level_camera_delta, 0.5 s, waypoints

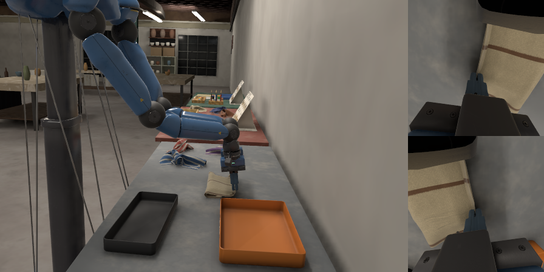R 144 510 1340, 14 99 -1, 99 -14 -5, 2. L 151 511 1476, 14 99 -1, -99 14 6, 2. Base. Camera 1342, 1 22 98, 100 -4 0

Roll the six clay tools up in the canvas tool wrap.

R501513500500500500498 L501512500500500500498 B500500500
